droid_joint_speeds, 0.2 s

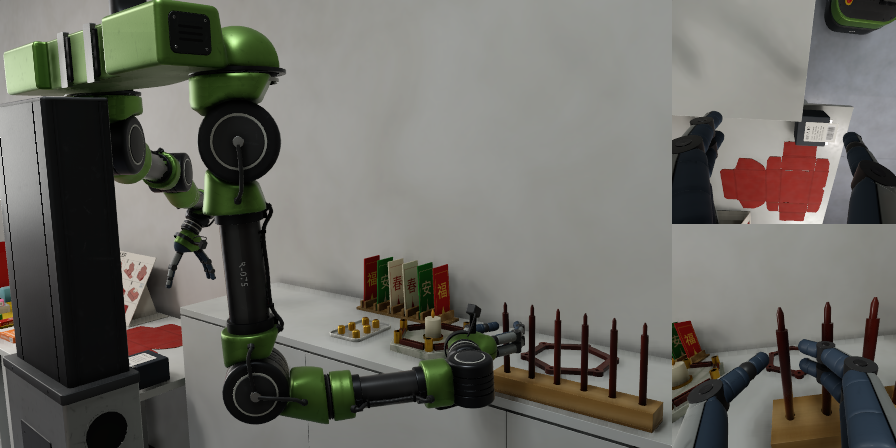R joints 40 -5 99 92 -80 1, 571 -374 123, 100 0 6, 0 -100 0, 32, tips 0 -25 146, 12 24 147, -12 24 147. L joints 42 73 4 154 107 138, 529 683 85, 0 0 -100, -100 0 0, 126, tips 0 75 145, 12 -74 147, -12 -74 147. Torso joints 761. Base. Camera -490 -996 509, 70 70 -14, 71 -71 -3

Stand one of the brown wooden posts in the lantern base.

[0.00, 0.01, -0.02, 0.00, 0.00, -0.02, 0.75, 0.000, 0.000, 0.000, 0.000, 0.000, 0.000, 0.000, 0.000, 0.000, 0.00, 0.00, 0.00, 0.00, 0.00, 0.00, 0.00, 0.000, 0.000, 0.000, 0.000, 0.000, 0.000, 0.000, 0.000, 0.000, 0.000, 0.000, 0.000, 0.00]
